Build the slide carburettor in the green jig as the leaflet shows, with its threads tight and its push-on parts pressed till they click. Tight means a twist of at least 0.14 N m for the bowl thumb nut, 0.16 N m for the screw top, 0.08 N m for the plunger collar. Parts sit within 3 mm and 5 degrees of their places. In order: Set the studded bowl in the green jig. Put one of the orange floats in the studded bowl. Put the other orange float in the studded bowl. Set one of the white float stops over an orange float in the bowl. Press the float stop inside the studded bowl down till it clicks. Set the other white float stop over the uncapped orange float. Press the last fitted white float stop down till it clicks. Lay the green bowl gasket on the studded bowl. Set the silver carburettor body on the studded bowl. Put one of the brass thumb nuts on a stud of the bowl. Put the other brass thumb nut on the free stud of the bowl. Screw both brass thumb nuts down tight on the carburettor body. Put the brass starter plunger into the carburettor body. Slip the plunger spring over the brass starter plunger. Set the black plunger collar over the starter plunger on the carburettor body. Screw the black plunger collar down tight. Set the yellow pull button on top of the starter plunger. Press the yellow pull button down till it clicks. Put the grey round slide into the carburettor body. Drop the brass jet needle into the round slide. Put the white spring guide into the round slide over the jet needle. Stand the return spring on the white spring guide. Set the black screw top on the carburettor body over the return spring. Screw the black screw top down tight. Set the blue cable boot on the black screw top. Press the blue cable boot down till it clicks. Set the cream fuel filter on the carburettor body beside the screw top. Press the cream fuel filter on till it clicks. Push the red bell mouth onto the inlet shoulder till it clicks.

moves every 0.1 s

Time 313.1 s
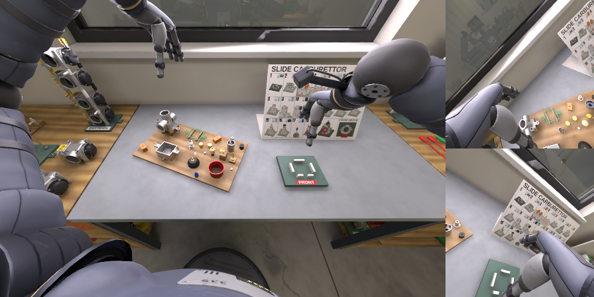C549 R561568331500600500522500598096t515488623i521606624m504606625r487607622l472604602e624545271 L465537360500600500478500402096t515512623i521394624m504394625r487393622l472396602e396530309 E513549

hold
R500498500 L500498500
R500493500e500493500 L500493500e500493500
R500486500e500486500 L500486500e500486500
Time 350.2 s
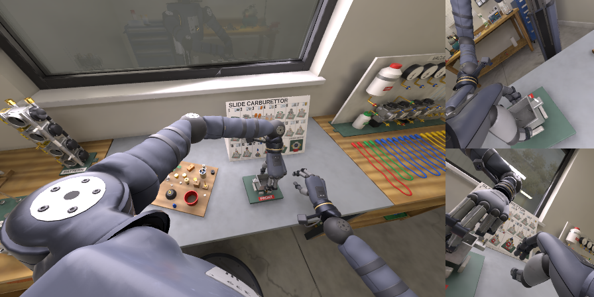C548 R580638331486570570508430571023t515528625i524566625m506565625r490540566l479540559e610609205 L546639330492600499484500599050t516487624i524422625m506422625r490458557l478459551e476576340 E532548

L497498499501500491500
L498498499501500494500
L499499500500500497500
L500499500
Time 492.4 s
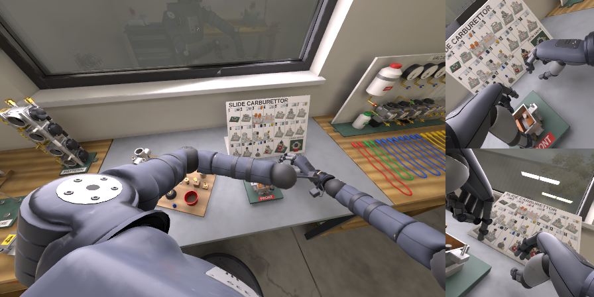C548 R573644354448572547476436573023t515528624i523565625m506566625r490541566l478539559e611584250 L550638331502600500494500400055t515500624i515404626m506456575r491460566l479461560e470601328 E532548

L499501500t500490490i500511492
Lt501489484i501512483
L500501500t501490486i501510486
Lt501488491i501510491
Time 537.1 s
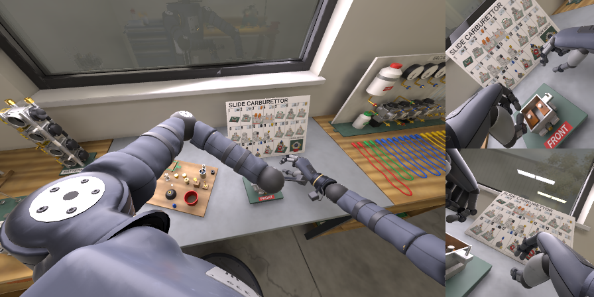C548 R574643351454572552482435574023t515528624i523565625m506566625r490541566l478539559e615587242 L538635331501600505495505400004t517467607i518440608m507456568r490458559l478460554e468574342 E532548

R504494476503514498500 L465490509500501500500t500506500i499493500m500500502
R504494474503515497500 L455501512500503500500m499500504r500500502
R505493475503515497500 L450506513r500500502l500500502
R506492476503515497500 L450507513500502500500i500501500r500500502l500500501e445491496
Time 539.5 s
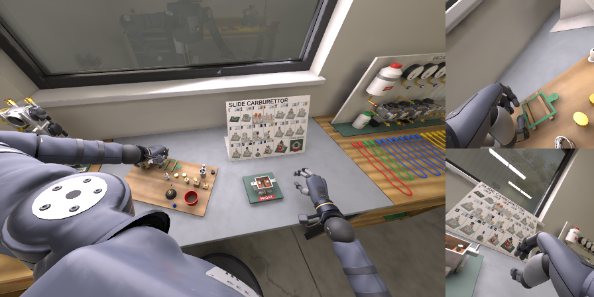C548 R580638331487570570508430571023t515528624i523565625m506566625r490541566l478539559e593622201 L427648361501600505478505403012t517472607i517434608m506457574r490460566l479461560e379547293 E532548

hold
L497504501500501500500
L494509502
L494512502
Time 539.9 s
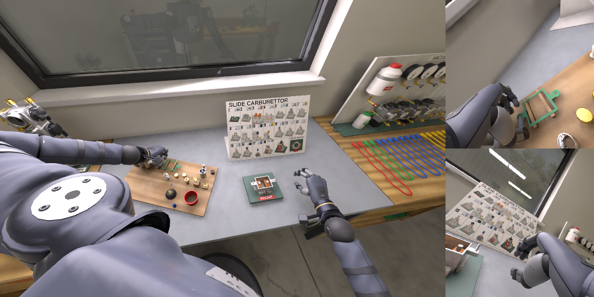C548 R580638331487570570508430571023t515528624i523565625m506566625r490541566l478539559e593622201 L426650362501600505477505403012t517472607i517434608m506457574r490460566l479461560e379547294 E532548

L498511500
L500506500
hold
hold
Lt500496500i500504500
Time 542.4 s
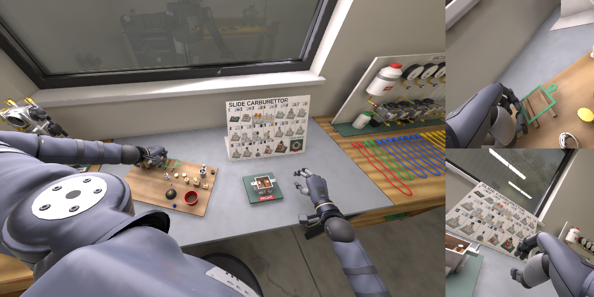C548 R580638331487570570508430571023t515528624i523565625m506566625r490541566l478539559e593622201 L426649362501600505477505403001t518466606i519444609m506456565r490459558l479460553e379547293 E532548

L509477498r499499499l500499499
L523477496500497500500
L537483494500495500500
L547488492500494500500
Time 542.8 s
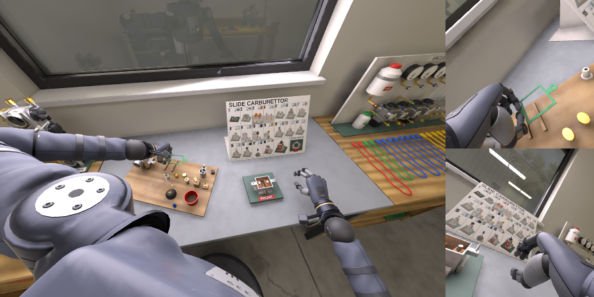C548 R580638331487570570508430571023t515528624i523565625m506566625r490541566l478539559e593622201 L435640360501600505481505402001t518466606i519444609m506456565r490458557l478459552e379545293 E532548

R500500500 L551492491500494500500
L552493491500494500500
L552494491500494500500
L552494490500494500500
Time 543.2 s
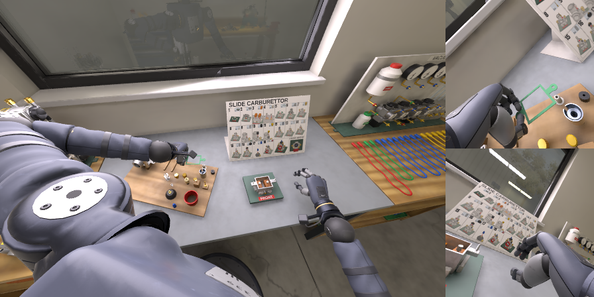C548 R580638331487570570508430571023t515528624i523565625m506566625r490541566l478539559e593622201 L456637356501600505490505401001t518466606i519444609m506456565r490458557l478459552e386552307 E532548

L552494489500494500500
L552493488500494500500e540517545
L551493487500494500500e546513545
L550493485500494500500e552513542
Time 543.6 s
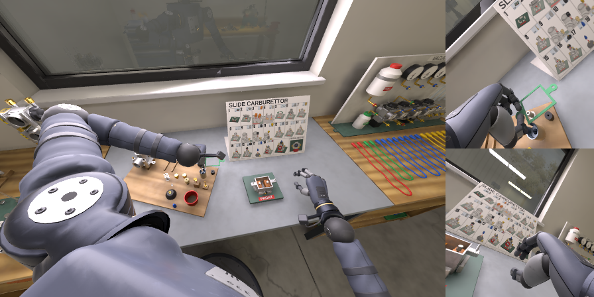C548 R580638331487570570508430571023t515528624i523565625m506566625r490541566l478539559e593622201 L481634350501600505500505400001t518466606i519444609m506456565r490458557l478459552e402559326 E532548

L550493484500494500500
L550493483499494500500
L550494482499494501500
L549494480500494501500
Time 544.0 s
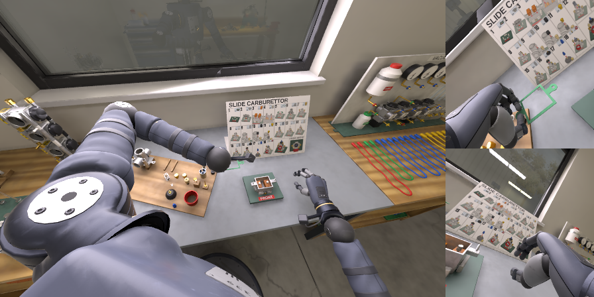C548 R580638331487570570508430571023t515528624i523565625m506566625r490541566l478539559e593622201 L502631343500600505509505401001t518466606i519444609m506456565r490458557l478459552e427566340 E532548

L549494479500494500500e565513515
L549493479500494500500e565509510
L549493479500494500500e568498507
L547496479500494500500e568488503
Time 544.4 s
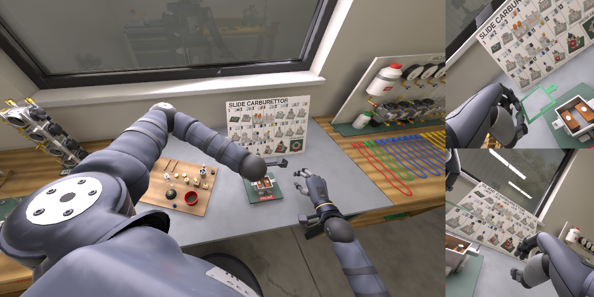C548 R580638331487570570508430571023t515528624i523565625m506566625r490541566l478539559e593622201 L523629334499600505518505402001t518466606i519444609m506456565r490458557l478459552e455569345 E532548

L543499481500494500500e563480499
L532510486500496500500e549481496
L518520492e530493495
L507522497t499497499m500500499r500499500e513505496
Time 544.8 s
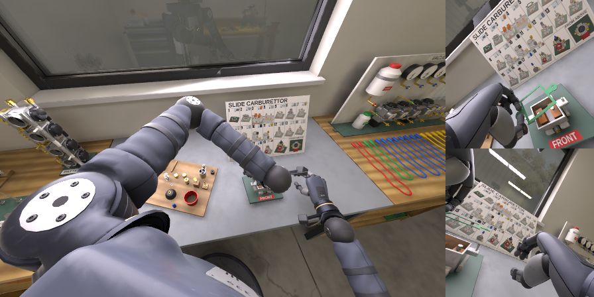C548 R580638331487570570508430571023t515528624i523565625m506566625r490541566l478539559e592622201 L534634329499600505523505403001t518466606i519444609m506456565r490458557l478459552e476563343 E532548

L501517500e503508498
L499509501
hold
hold
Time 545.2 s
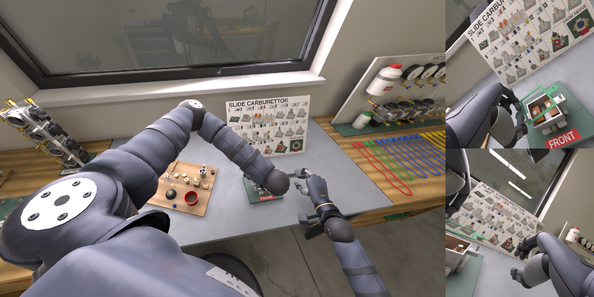C548 R580638331487570570508430571023t515528624i523565625m506566625r490541566l478539559e593622201 L535637329499600505523505403001t518466607i519445608m506456564r490458557l478459552e477565343 E532548

hold
L500500500500502500500
L500500500500504501500
L500500500500505502500
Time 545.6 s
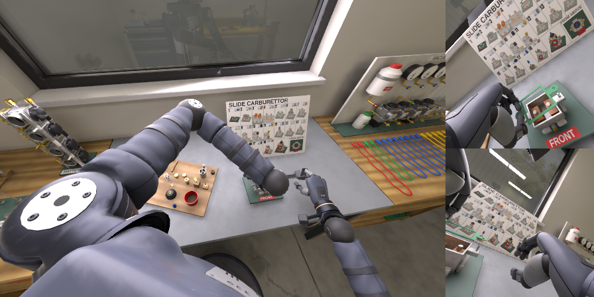C548 R580638331487570570508430571023t515528624i523565625m506566625r490541566l478539559e593622201 L535637329499600505520505402001t518466607i519445608m506456564r490458557l478459552e477565343 E532548

L500500500500505503500
L500501500499505503500
L500501500499505502500
L500501500500503501500
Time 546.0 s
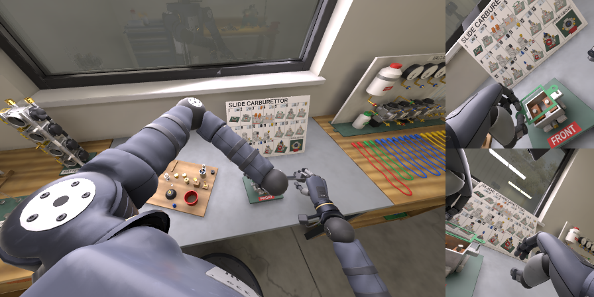C548 R580638331487570570508430571023t515528624i523565625m506566625r490541566l478539559e593622201 L535638329495600504512505401001t518466607i519445608m506456564r490458557l478459552e477564343 E532548

L500501500
L500502500500500501500
L500503499
L500503499500500502500
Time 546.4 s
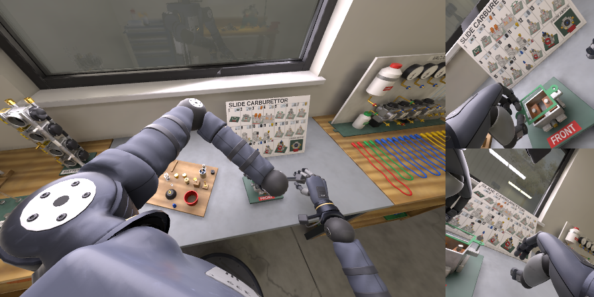C548 R580638331487570570508430571023t515528624i523565625m506566625r490541566l478539559e593622201 L535639329494600504511505401001t518466607i519445608m506456564r490458557l478459552e477564343 E532548

L500502500
hold
hold
hold
L500500500500501501500
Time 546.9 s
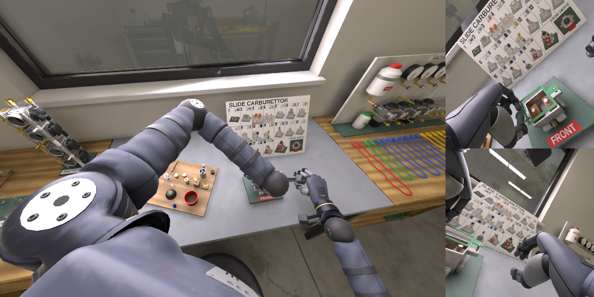C548 R580638331487570570508430571023t515528624i523565625m506566625r490541566l478539559e593622201 L535639329493600505511505401001t518466607i519445608m506456564r490458557l478459552e478565343 E532548

L500500500501501501500
L500501500501501500500
L500502499501500498500
L499503500
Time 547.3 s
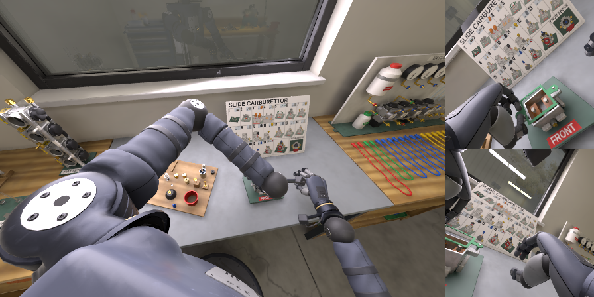C548 R580638331487570570508430571023t515528624i523565625m506566625r490541566l478539559e593622201 L535640329493600506510507401001t518466607i519445608m506456564r490458557l478459552e478565342 E532548

L500503500
L500504500500500498500
L500504500
L499505500501500498500
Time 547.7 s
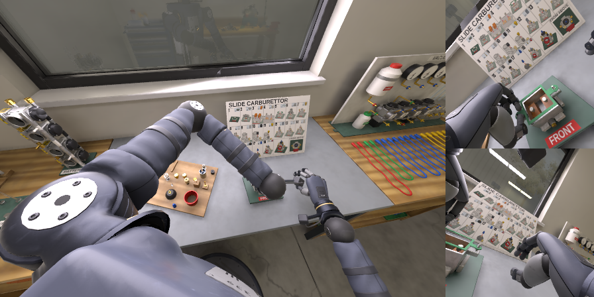C548 R580638331487570570508430571023t515528624i523565625m506566625r490541566l478539559e593622201 L535641329495600506510507401001t518466607i519445608m506456564r490458557l478459552e477566342 E532548

L500504500501500498500
L500504499500500498500
hold
L500501500500500499500
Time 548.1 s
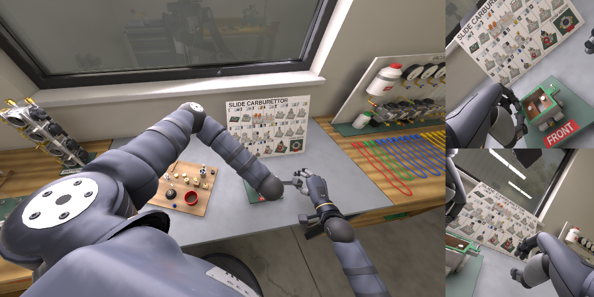C548 R580638331487570570508430571023t515528624i523565625m506566625r490541566l478539559e593622201 L535643329498600506511507401001t518466607i519445608m506456564r490458557l478459552e477567342 E532548

hold
hold
Lt500498499i500504498
Lt500499499i500501499
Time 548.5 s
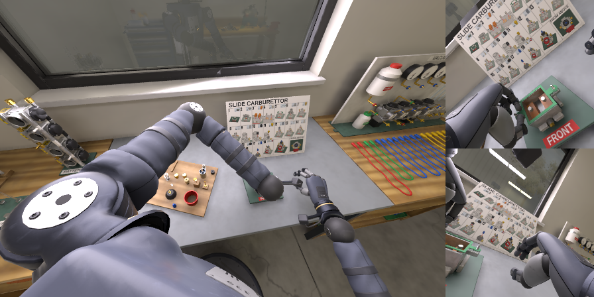C548 R580638331487570570508430571023t515528624i523565625m506566625r490541566l478539559e593622201 L535643329498600507511507401001t517466607i519445608m506456564r490458557l478459552e477567342 E532548

Lt500501500i500499500
L499500500t500502500i500498500
Lt500504500i500496500
Lt500507501i499490500m500500503r500500502l500500502
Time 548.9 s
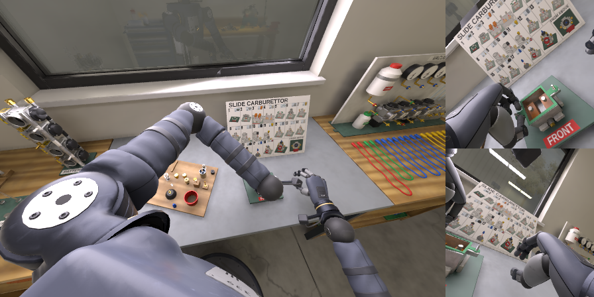C548 R580638331487570570508430571023t515528624i523565625m506566625r490541566l478539559e593622201 L535643329498600507511507401004t517468607i519443608m506456564r490458557l478459552e476567342 E532548

Lt500504500m500501506r500500503
Lm500500506r500500504l501502505
Lt500499499m500500506r500502506l500501503
Lm500500504r500502504l500500503
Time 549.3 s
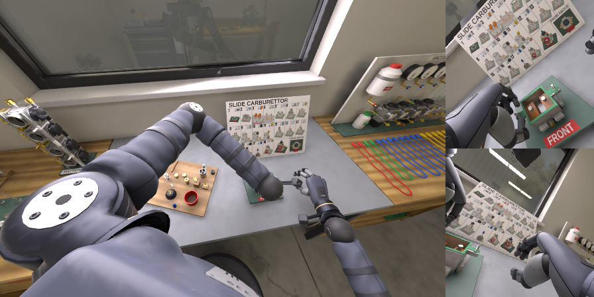C548 R580638331487570570508430571023t515528624i523565625m506566625r490541566l478539559e593622201 L535643329498600507511507401012t517472607i518434608m506456572r490459563l478460556e476567342 E532548

Lm500500503r500502503l500500502
Lm500500502r500500502
hold
L500498500l501500501
L500496500
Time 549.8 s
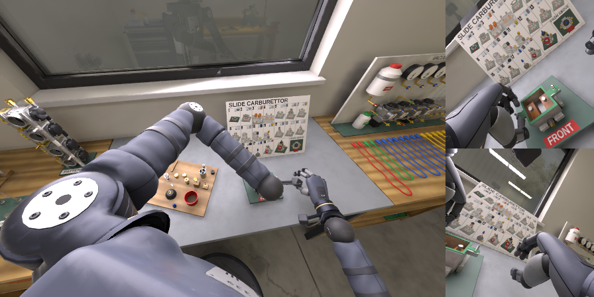C548 R580638331487570570508430571023t515528624i523565625m506566625r490541566l478539559e593622201 L535643329498600507511507401012t517472606i518434608m506456574r490460566l478460558e476567342 E532548

Ll501500501
hold
hold
L500496500e502495500
L500493500
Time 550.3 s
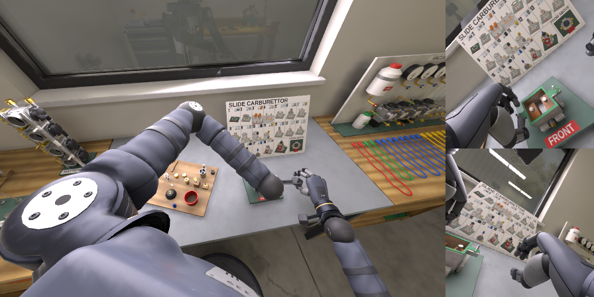C548 R580638331487570570508430571023t515528624i523565625m506566625r490541566l478539559e593622201 L535642329498600507511507401012t517472606i518434608m506456574r490459566l479460559e477566343 E532548

L500491500
L500491500
L500493500
hold
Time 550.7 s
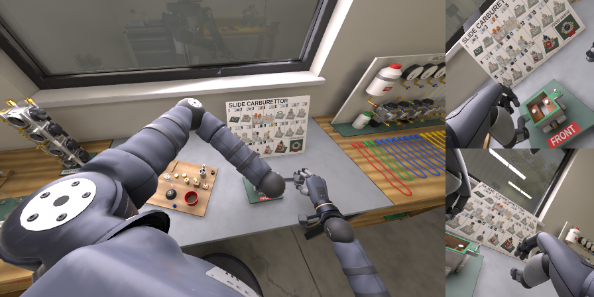C548 R580638331487570570508430571023t515528624i523565625m506566625r490541566l478539559e593622201 L535638329498600507511507401012t517472606i518434608m506456574r490459566l479460559e476564343 E532548

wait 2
Lt500501501i499499502m500500501
Lt501507509i499491511m499499512
Lt501521517i501476517m499490532
Lt500531516i505470514m499461547
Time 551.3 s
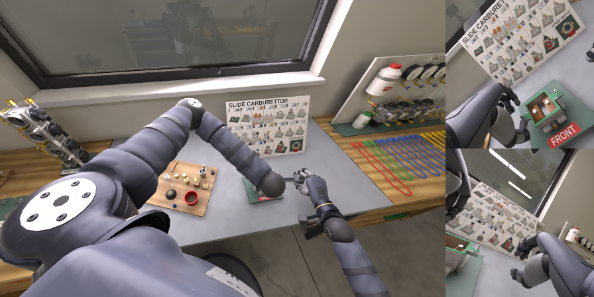C548 R580638331487570570508430571023t515528624i523565625m506566625r490541566l478539559e593622201 L535638329498600507511507401025t518479616i517423620m505456588r490459566l479460559e476564343 E532548

Lt498532507i505472504m500441537
Lt498520501i503487500m501454518
Lt498510498i503493498m501471502
hold
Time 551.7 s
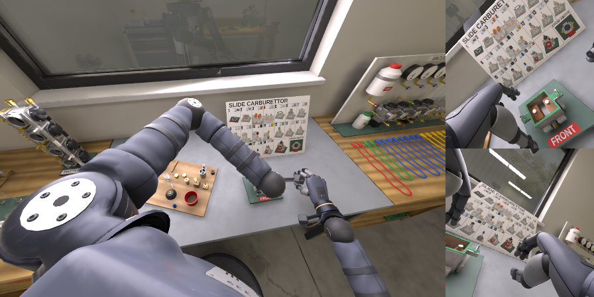C548 R580638331487570570508430571023t515528624i523565625m506566625r490541566l478539559e593622201 L535638329498600507511507401096t516511623i522397625m506400625r490459566l479460559e476564343 E532548

hold
hold
hold
hold
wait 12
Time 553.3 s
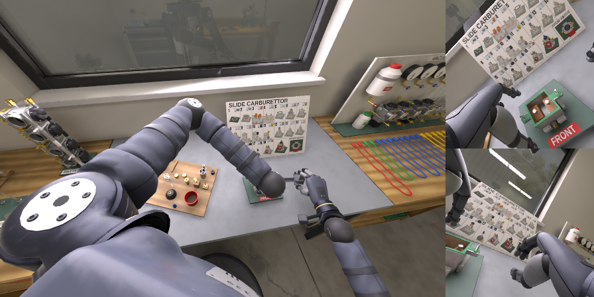C548 R580638331487570570508430571023t515528624i523565625m506566625r490541566l478539559e593622201 L535638329498600507511507401096t515512623i524398626m506394625r490459566l479460559e476564343 E532548

L500492500t500492502i500501500m500504501
L499483501t500482502i500509500m500513501
L493477505500501500500
L486477509500504500500t500488500m500511500e479480507
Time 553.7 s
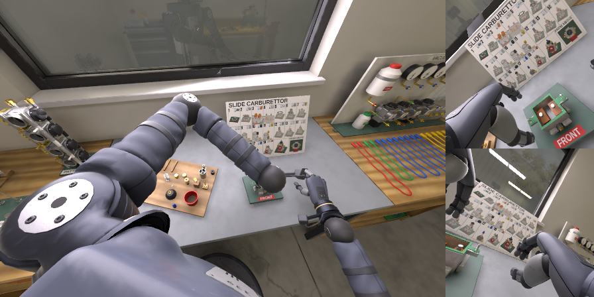C548 R580638331487570570508430571023t515528624i523565625m506566625r490541566l478539559e592622201 L533631331498600507509507401074t516496625i523408626m506406626r490459566l479460559e474561344 E532548

L478483514500509500500t499489500i500507499m500511500e466479508
L472492518499515500500t499494500i500510500m500511500e453482506
L466497522499518500500t500495500i500510500m500506500e440484503
L461497525499519500500i500504500m500505500e430485498
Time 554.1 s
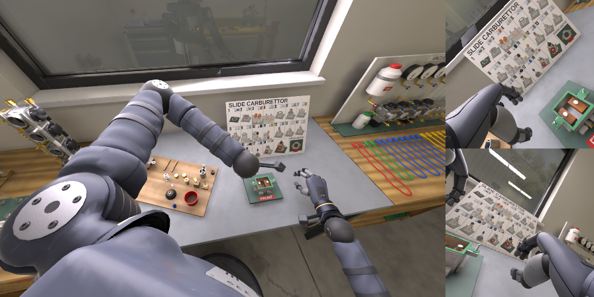C548 R580638331487570570508430571023t515528624i523565625m506566625r490541566l478539559e593622201 L520628339500600506488506401056t515488625i523418626m506417626r490459566l479460559e455553347 E532548

L459497526499519500500t500501500i500499500m500501500e425485490
L459497526500519500500t501489499i500504500m500507499r500500499
L459498526500519500500t500499500i500502500m500502500r500501500
L459498526499518500500t501487498i500507499m500508498r500500499l500500499e426502466
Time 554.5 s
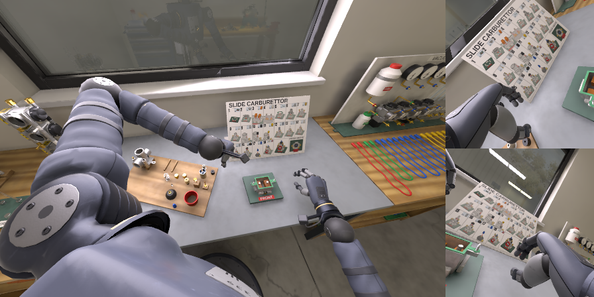C548 R580638331487570570508430571023t515528624i523565625m506566625r490541566l478539559e593622201 L503627350501600505461505408047t515483624i523420626m506421626r490460566l479460559e423548340 E532548

L458497524499518500500t499505500i500500499m500498500r500500501l500501501e433506459
L458497523500519500500i500499500e440508456
L457498520499519500500
L457498518499519501500t500503500
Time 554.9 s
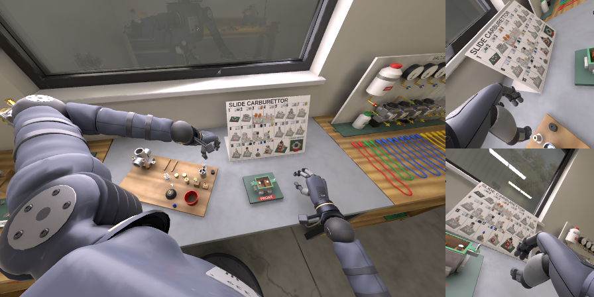C548 R580638331487570570508430571023t515528624i523565625m506566625r490541566l478539559e593622201 L485625359502600503437503422052t515486624i523420625m506420625r490460567l479461560e397551322 E532548

L458498515500518500500
L459498513500518500500
L459497511500518501500
L458497509500518501500
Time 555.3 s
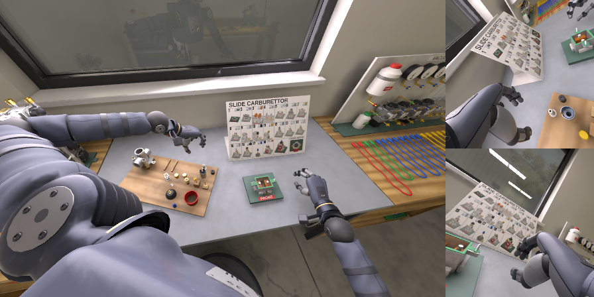C548 R580638331487570570508430571023t515528624i523565625m506566625r490541566l478539559e593622201 L470624364502600502422503438052t515487624i523420626m506420625r490460567l479461560e385554307 E532548

L456498506500518501500
L455498504500519501500
L454497501499520501500
L454497499499520500500
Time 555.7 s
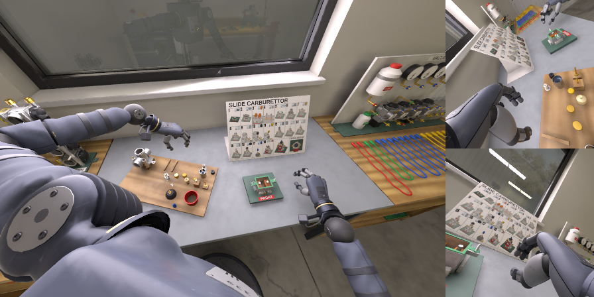C548 R580638331487570570508430571023t515528624i523565625m506566625r490541566l478539559e593622201 L448623366502600501407502464052t515487624i523420626m506420625r490460567l479461560e381555297 E532548

L453497498500520500500e495509486
L453498497500520501500
L452498496500519501500
L452498496499519501500
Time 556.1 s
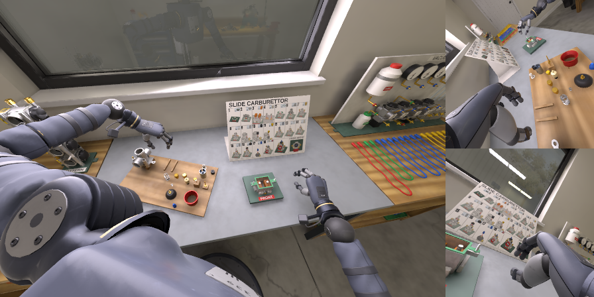C548 R580638331487570570508430571023t515528624i523565625m506566625r490541566l478539559e593622201 L427622364502600501400502491052t515487624i523420626m506420625r490460567l479461560e379558292 E532548

L453498496499519501500
L454498496500519502500
L460498496500516502500
L467499497499514502500
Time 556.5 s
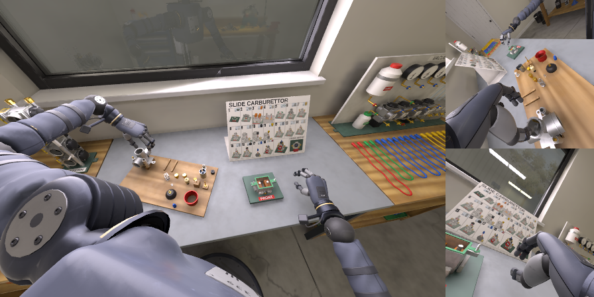C548 R580638331487570570508430571023t515528624i523565625m506566625r490541566l478539559e593622201 L411621363501600500401501514052t515487624i523420626m506420625r490460567l479461560e379558294 E532548

L478502498499510501500
L487506500500505501500
L494506500
hold
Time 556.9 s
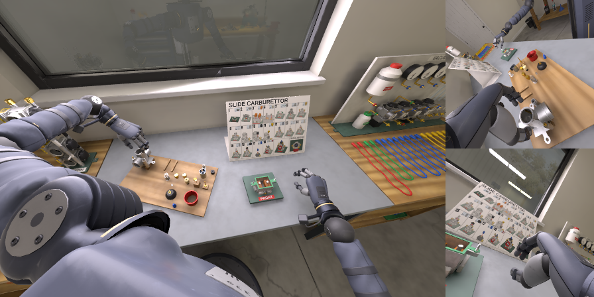C548 R580638331487570570508430571023t515528624i523565625m506566625r490541566l478539559e593622201 L404623362500600500403500523052t515487624i523420626m506420625r490460567l479461560e380557296 E532548

hold
hold
L500506500
L500513499
L500515499
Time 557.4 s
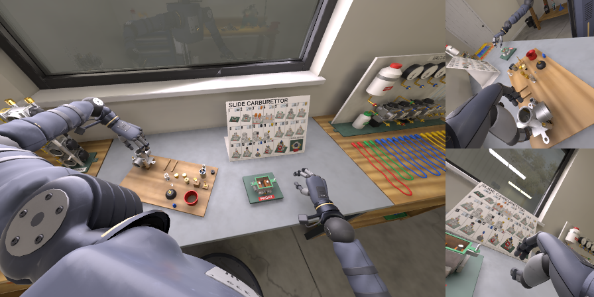C548 R580638331487570570508430571023t515528624i523565625m506566625r490541566l478539559e593622201 L404625362500600500403500523052t515487624i523420626m506420625r490460567l479461560e380557297 E532548

L500512500
L500507500
hold
hold
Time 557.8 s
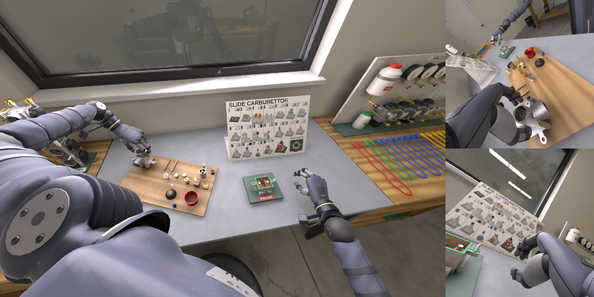C548 R580638331487570570508430571023t515528624i523565625m506566625r490541566l478539559e593622201 L404629362500600500403500523052t515487624i523420626m506420625r490460567l479461560e381556298 E532548

hold
Lt500495500i500505500m500505500
hold
Lt500495500i500505500m500505500
Lt500496500i500505500m500505500
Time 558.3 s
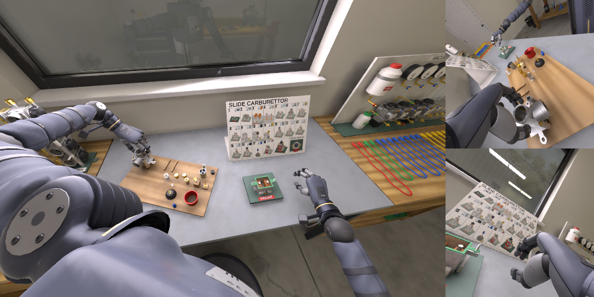C548 R580638331487570570508430571023t515528624i523565625m506566625r490541566l478539559e593622201 L404629362500600500403500523044t515483624i523424626m506424625r490460567l479461560e381556298 E532548

Lt500496500i500505500m500505500
Li500506500m500505500
Lt500496500i500506500m500505500
Lt500496500i500501500m500501500
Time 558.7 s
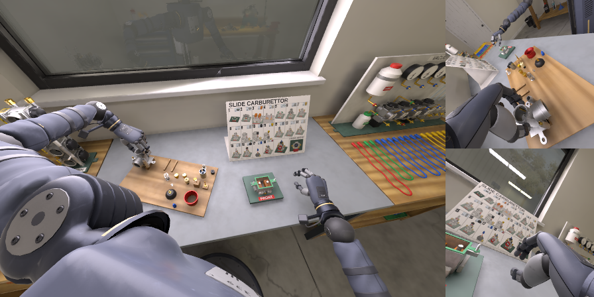C548 R580638331487570570508430571023t515528624i523565625m506566625r490541566l478539559e593622201 L404629362500600500403500523035t515479624i523429626m506429626r490460567l479461560e381556298 E532548

Lt500493499i500504499m500503499r500500499l500500499
Lt502477494i499512497m500510496r500500497l501499498
Lt504464487i498520494m500518493l501500497
Lt505460484i497521493m499520492r500500497l501499497
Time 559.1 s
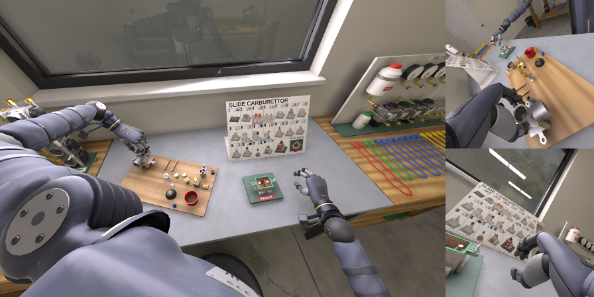C548 R580638331487570570508430571023t515528624i523565625m506566625r490541566l478539559e593622201 L404629362500600500403500523031t515477624i524431626m506431625r490460564l479461558e381556298 E532548

Lt505460483i497522492m499521491r500500497
Li497522492r500500497l501500497
Lt505460483r500500497l500500498
Lr500500497l500500498
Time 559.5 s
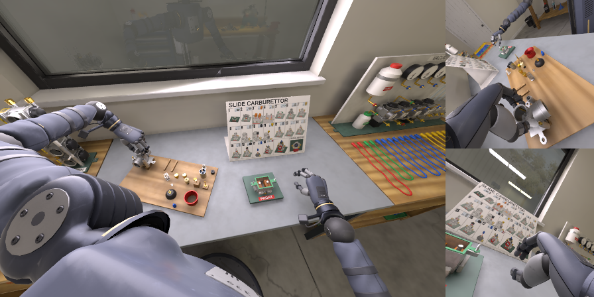C548 R580638331487570570508430571023t515528624i523565625m506566625r490541566l478539559e593622201 L404629362500600500403500523030t515476624i525432625m505431625r490460561l479461555e381556298 E532548

Lr500499497l500500498
L500497499
L500491500r500499498l500499498
L501484500e498504494
